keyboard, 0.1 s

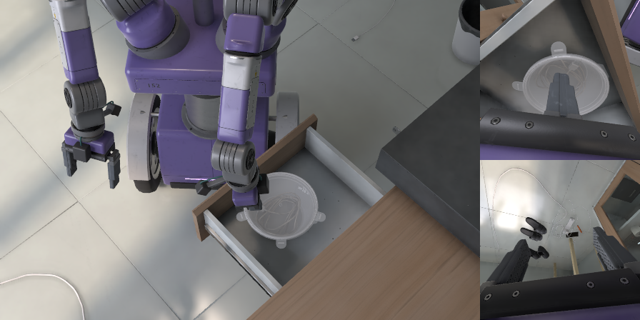R -365 1269 687, -11 94 -33, 95 0 -31, 94. L -2 1304 625, 18 98 0, 2 0 100, 0. Camera 1410, -2 87 49, 100 3 0

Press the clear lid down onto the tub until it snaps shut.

L> d9 w3 e3 j2
